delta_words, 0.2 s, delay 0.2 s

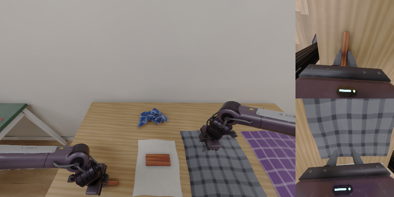R 305 617 248, 0 100 0, 0 0 -100, 44. L -224 696 94, 0 100 0, 1 0 100, 18. Base. Head 0 45. Camera 1534, 0 71 70, 100 0 0

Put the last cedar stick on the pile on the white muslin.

R right 0 tipaway 0 L right 0 close 8 B500500500 E500500
